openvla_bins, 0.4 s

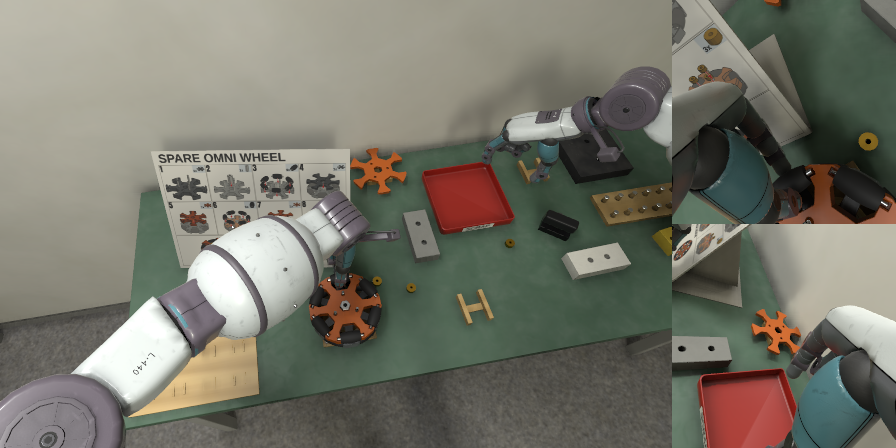R 379 -124 868, 2 50 86, -87 -41 26, 56, tips 22 6 153, 21 110 154, 9 54 92. L 4 111 891, 0 81 58, 16 57 -80, 6, tips 22 -40 153, 24 -78 154, 9 -56 79. Base. Camera 1687, -3 -51 -86

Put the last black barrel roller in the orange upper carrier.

128 128 128 128 128 128 119 128 128 128 128 128 128 128 128 128 128 130 130 128 128 128 0 128 128 128 128 128 128 128 128 128 128 128 128
